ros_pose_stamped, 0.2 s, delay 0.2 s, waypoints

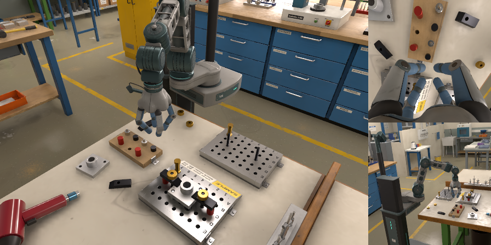R 245 -473 132, 0 0 -100, 44 90 0, 33, tips 0 -26 158, 26 0 157, 0 26 157, -26 0 157. Base. Camera 838 -917 703, -57 56 -60, 70 72 0
pose: {position: {x: 0.2447, y: -0.4728, z: 0.1322}, orientation: {x: -0.226, y: -0.974, z: -0.002, w: 0.000}}
gripper: {position: 0.0331}
thumb: {thumb_x: 0.0000, thumb_y: -0.0264, thumb_z: 0.1575}
index: {index_x: 0.0264, index_y: 0.0000, index_z: 0.1574}
middle: {middle_x: 0.0000, middle_y: 0.0257, middle_z: 0.1569}
ring: {ring_x: -0.0263, ring_y: 0.0000, ring_z: 0.1571}
base: {forward: 0.0000, left: 0.0000, turn_left: 0.000}

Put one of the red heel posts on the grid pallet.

pose: {position: {x: 0.2116, y: -0.5390, z: 0.0778}, orientation: {x: -0.283, y: -0.959, z: 0.002, w: 0.001}}
gripper: {position: 0.0336}
thumb: {thumb_x: 0.0000, thumb_y: -0.0262, thumb_z: 0.1568}
index: {index_x: 0.0264, index_y: 0.0000, index_z: 0.1566}
middle: {middle_x: 0.0000, middle_y: 0.0261, middle_z: 0.1569}
ring: {ring_x: -0.0260, ring_y: 0.0000, ring_z: 0.1566}
base: {forward: -0.0001, left: 0.0000, turn_left: 0.000}
